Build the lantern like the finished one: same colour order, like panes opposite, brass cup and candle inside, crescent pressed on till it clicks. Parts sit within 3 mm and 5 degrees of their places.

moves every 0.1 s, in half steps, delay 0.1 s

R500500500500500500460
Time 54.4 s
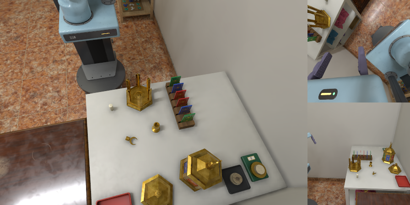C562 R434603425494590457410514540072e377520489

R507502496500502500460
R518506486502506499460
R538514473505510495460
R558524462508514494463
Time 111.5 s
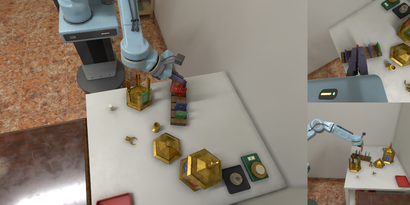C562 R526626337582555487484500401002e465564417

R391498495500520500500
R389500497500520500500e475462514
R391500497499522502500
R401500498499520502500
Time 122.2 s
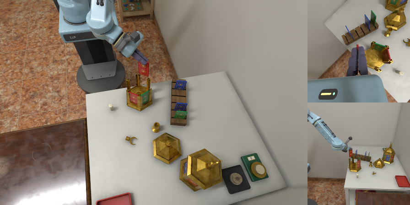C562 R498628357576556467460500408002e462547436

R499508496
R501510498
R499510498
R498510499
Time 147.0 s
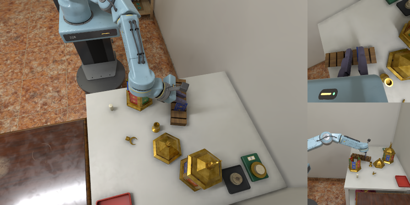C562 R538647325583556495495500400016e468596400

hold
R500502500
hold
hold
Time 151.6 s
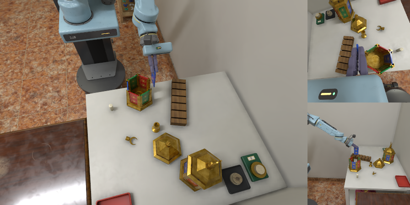C562 R504626346514556418402500483002e478558456

R495514505
R498506501
hold
hold
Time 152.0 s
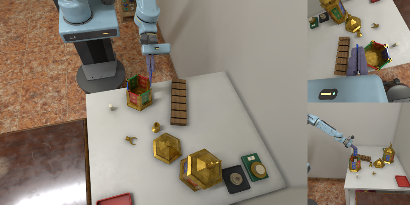C562 R503628347510556417401500488002e479559457

hold
R501502498
R499504496499502502500
R500506494
R499506496
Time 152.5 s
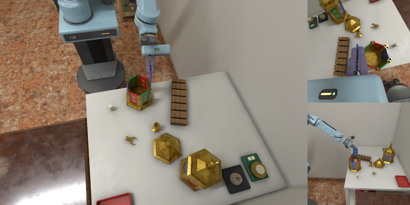C562 R503629346509555417401499489002e479560456

R499508498
R500510500
R500510500
R500510500
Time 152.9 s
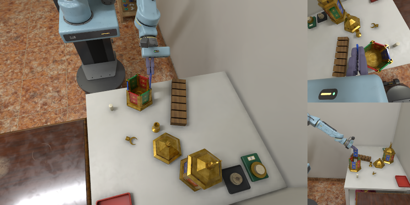C562 R503631346509555417401499489002e481562456

R500510500
R500508500
R500506500
hold
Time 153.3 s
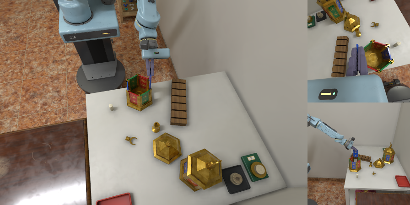C562 R502633346509555417401499489002e482564456

hold
hold
R500510500
R500522500
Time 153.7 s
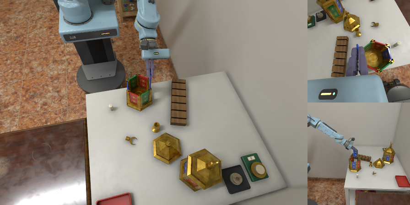C562 R502634346509555417401499489002e483565457

R500534500
R500542500
R500544500
R500544500
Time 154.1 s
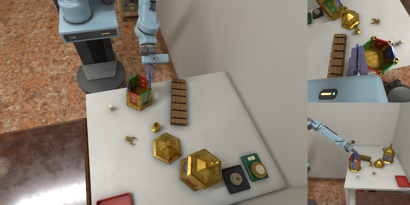C562 R503641346509556417401499489002e487572458

R498540499
R500536500
R499526502
R499520502
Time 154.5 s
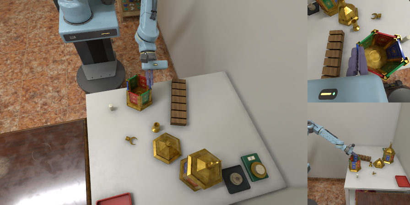C562 R503650346509555417401499489002e492584459

R500516500
R500514500500500500510
R500508500500500500507
hold
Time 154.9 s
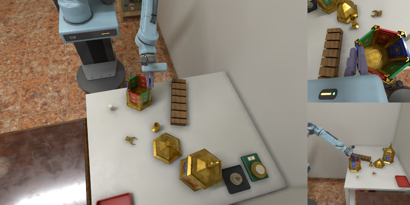C562 R502653346509555417401499489016e494587460

hold
hold
R500500500
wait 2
R498488499
R497470497500498500525
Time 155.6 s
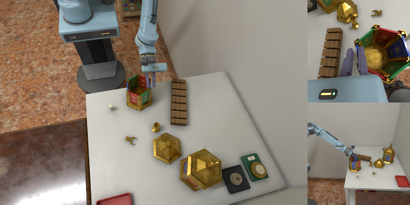C562 R502652346509556417401499489013e493586460

R498448491500496500500
R502438478498494499500
R506468448499484502500
R513512421501472504500
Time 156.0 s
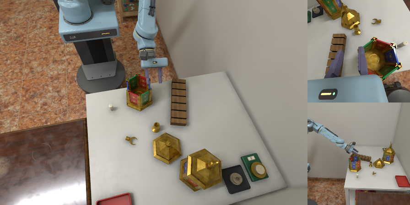C562 R503642340514555418402499482038e489578454

R512538408507468506500
R513540414513470506500
R511534422521472506500e452494379
R513532431525474507500e451504389
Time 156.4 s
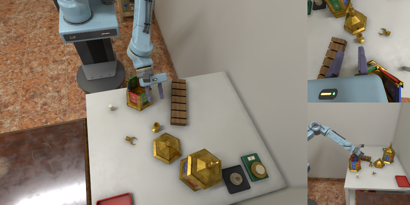C562 R506650322528563428408497461038e484582431

R510528441527478509500e457520406
R506528446528480512500e461536413
R503526449528482512500
R502526455525482513500
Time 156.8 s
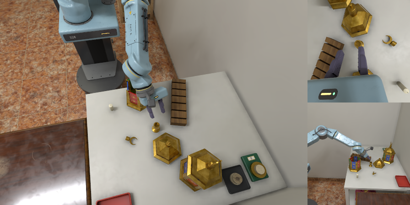C562 R507656310532578447415499447038e475589412

R501530467520488510500
R499534481511494505500
R502524494
hold
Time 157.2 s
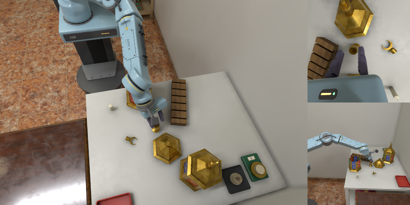C562 R508661305531585456419500442038e471597403

R502500501
hold
hold
hold
R502510501
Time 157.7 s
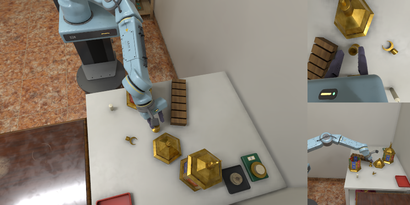C562 R508662305531584456419500442038e470598403

R504522501
R506532502
R506532502
R505528503502498501500
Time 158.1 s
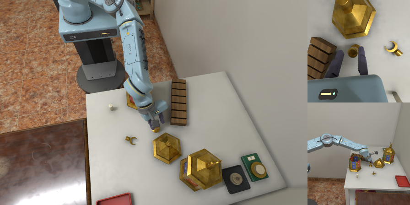C562 R509668305531584456419500442038e471601402

R505522503
R503510503500500500500
R503504503
hold
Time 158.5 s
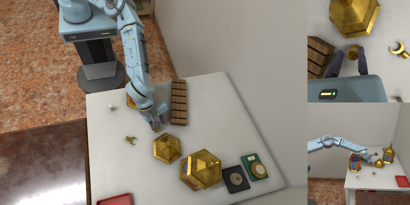C562 R510670306531585457419500442038e471603402

hold
R500500500500500500462
hold
hold
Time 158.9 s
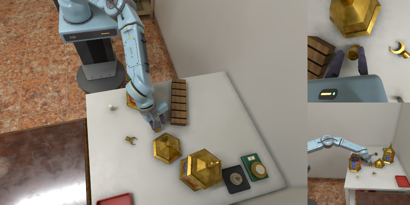C562 R510671306531585457419500442028e471603402

hold
hold
hold
hold
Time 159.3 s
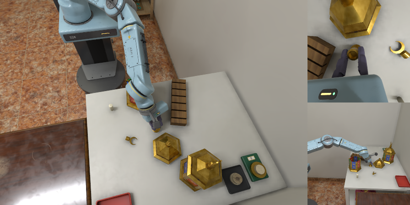C562 R510671306531585457419500442025e471603402

hold
R493488504
R481476509
R455468519
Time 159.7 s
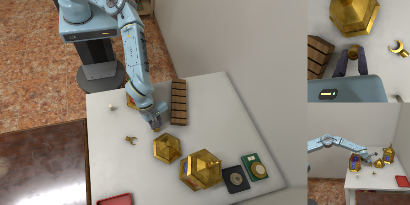C562 R509669306531585457419500442024e471602403

R436472528
R450502524
R478534511
R496538501
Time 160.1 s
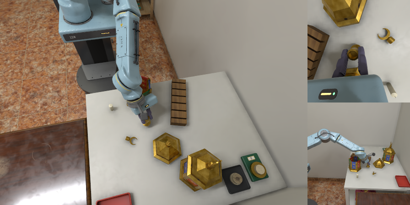C562 R498668311531585457419500442024e472592406

R498516499500500500510
R502502501501500498509
hold
R500500500500500500500
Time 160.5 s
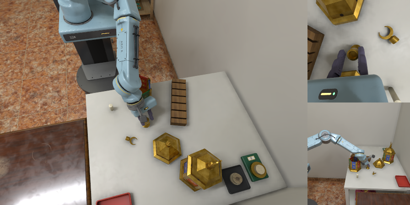C562 R498671311531585457419501442035e472593406

hold
R497500497
R495500497
R496500499503500503500
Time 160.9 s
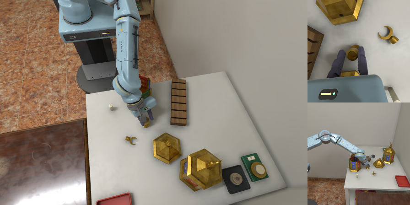C562 R498671310531585457419500442034e471593405

R499500502509500506500
R499500502518500511500
R497502503524500517500
R495502503526500519500
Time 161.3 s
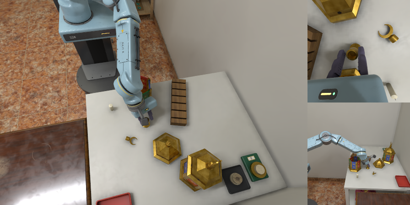C562 R497671311524591467419500442034e470597402

R497500505526500519500
R497500503521500514500
R499498504514500510500
R501500504507500506500
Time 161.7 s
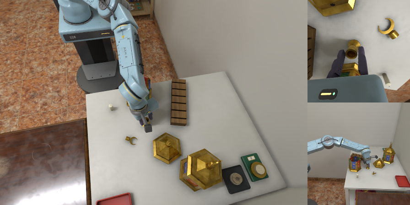C562 R497671312513597482419500441034e465602396

hold
hold
R502500501501500498466
R502500501
R500500500500500500500
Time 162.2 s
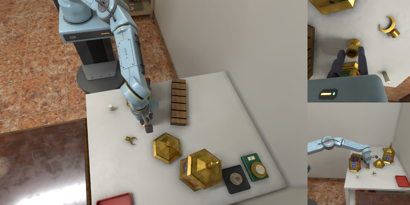C562 R497671312513598483419500441032e465603396

hold
hold
hold
hold
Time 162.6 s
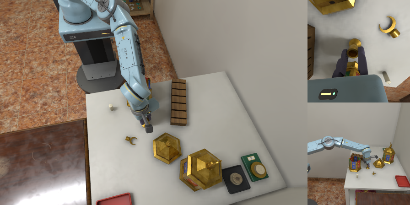C562 R497671312513598483419500441025e465603396

hold
R500484500
R500464500
R500432500
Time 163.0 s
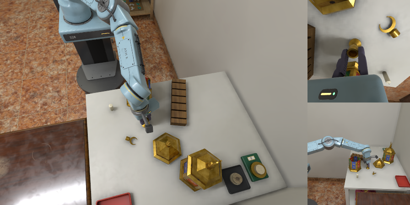C562 R497669312513598483419500441024e465601396

R500410500
R499396502
R498394508
R492400529
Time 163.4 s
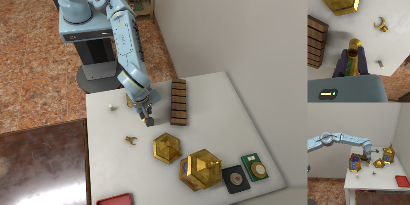C562 R497649312513598483419500441024e463589398

R487420555
R484452574
R482484582
R480502590502498501500
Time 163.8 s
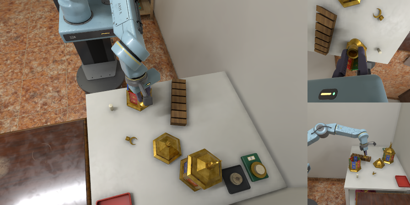C562 R494635325513598482419500441024e468572414

R477508599
R478514587
R487522557
R492524529
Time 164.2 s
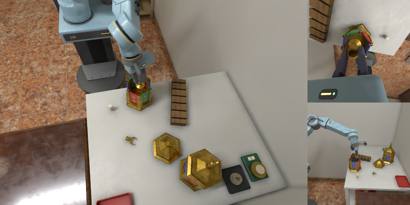C562 R490637343513598483420500441024e472562429

R499512512
hold
hold
hold
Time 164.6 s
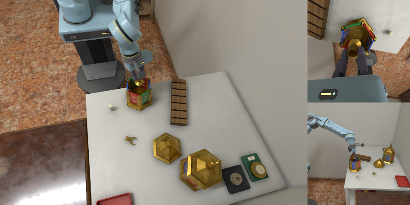C562 R489639346513598483420500441024e472562430

hold
R499510498498498499500
R497524495498498501500
R497536495e514524493
R497544497
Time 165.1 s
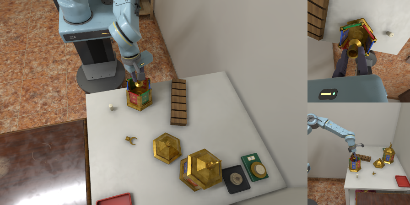C562 R489643345513598482420499440024e474565429

R498548499
R500548500
R500548500
R500546500
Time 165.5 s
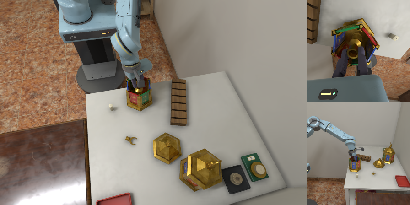C562 R489653345512598482420499440024e476570427

R500540500
R502532501
R500520500
hold
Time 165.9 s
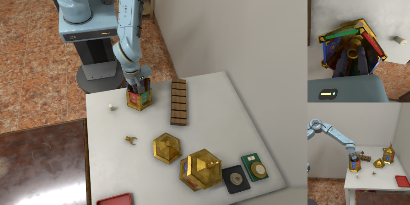C562 R489662345512598482420499440024e477574425

hold
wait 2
R499502502
R499506502501500498500
R499508502
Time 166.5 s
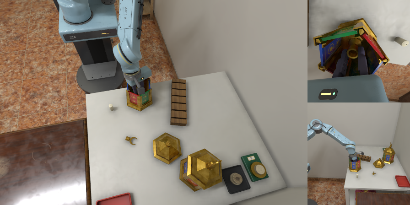C562 R488662345512598482420499440024e477574425

R500508500
R500510500
R500510500
R500506500
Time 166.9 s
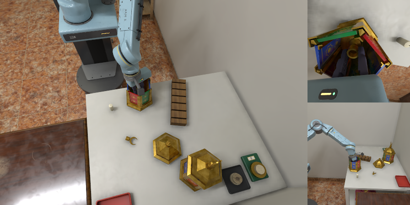C562 R488664345513598483420500440024e477575425

hold
R500500500
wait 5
R500500500500500500510
R500500500500500500507
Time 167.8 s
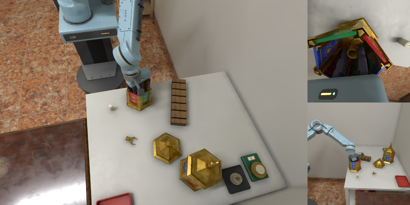C562 R488664345513598483420500440024e477575425

hold
hold
hold
hold
R498488499
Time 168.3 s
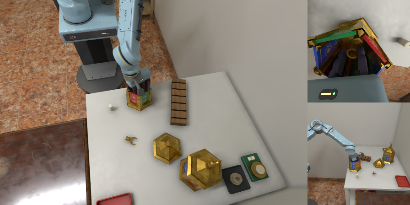C562 R488664345513598483420500440032e477575425

R498470499
R498442499
R496420499498500499503
R482418491491504495500
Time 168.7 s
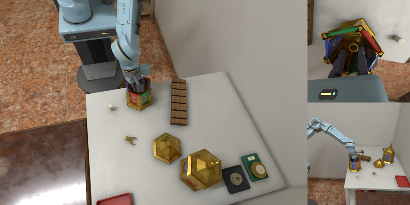C562 R488655345513598482420500440032e476571426

R467430483484506490500
R455464475477508485500
R448492471471510484500
R444508470469510483500e477478492
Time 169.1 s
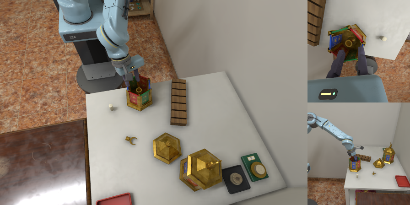C562 R479644340521591466417499445035e469559429

R445510473470510481500e475482485
R447512473473510484500e475486479
R452512477475510487500e475490477
R456512478476508487500e491504479
